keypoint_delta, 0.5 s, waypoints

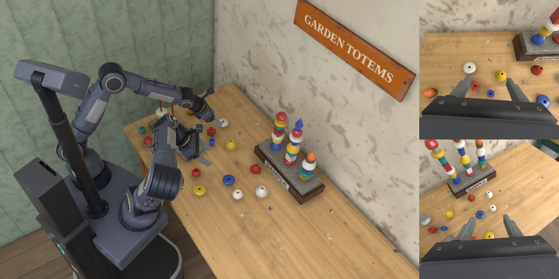R -10 1152 896, 64 77 2, 2 0 -100, 64. L 25 1262 1201, 56 79 25, 40 0 -92, 79. Base. Camera 1428, 0 76 65, 100 0 0

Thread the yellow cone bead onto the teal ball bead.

R500500500500500500500500500 L559608459503496507498496504 B500500500
